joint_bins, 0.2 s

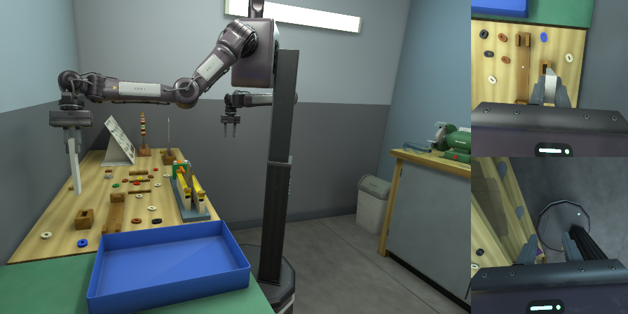R joints -43 15 -17 134 66 -88 25, 208 -237 971, 0 0 -100, -93 -37 0, 40. L joints 31 30 11 57 19 -97 77, 500 609 1037, -16 25 -96, 85 53 0, 14. Torso joints 930. Base. Camera -166 1282 1252, 21 -94 -26, -97 -23 5

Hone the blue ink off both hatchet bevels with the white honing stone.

128 126 129 128 128 128 126 92 124 124 130 125 129 136 128 0 128 128 128 128
